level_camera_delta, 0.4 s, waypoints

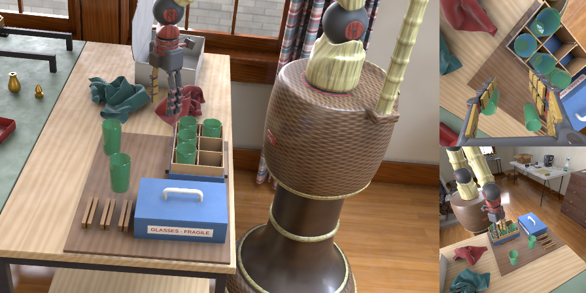R -78 787 1333, 0 100 0, 70 -1 -71, 71. Camera 1729, 6 57 82, 99 -11 0

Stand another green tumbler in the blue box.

R371517481500500501500
